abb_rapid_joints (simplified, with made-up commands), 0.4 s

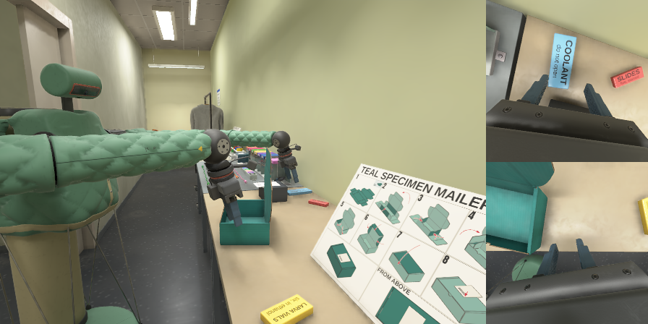R joints 100 58 -97 109 91 -75 19, 787 -287 125, 22 14 -97, 54 -84 0, 36. L joints 89 46 -87 83 72 -83 62, 963 368 87, 29 14 -95, 42 -91 0, 70. Torso joints 577. Base. Camera 918 -970 404, -15 97 -17, 99 15 -1
T_ROB_R: MoveAbsJ [100.4,57.6,-96.9,108.8,90.6,-75.4,19.0], v10, fine, tool0;
T_ROB_R: g_MoveTo 35.5;
T_ROB_L: MoveAbsJ [89.2,46.4,-87.0,83.1,72.4,-83.2,62.4], v10, fine, tool0;
T_ROB_L: g_MoveTo 69.6;
Set_torso [577.1];
Set_base [0.0,0.0,0.0];

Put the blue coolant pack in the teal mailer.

T_ROB_R: MoveAbsJ [100.4,57.7,-96.9,109.0,90.5,-75.4,19.1], v10, fine, tool0;
T_ROB_L: MoveAbsJ [87.3,44.6,-86.2,74.8,74.4,-82.7,59.1], v150, fine, tool0;
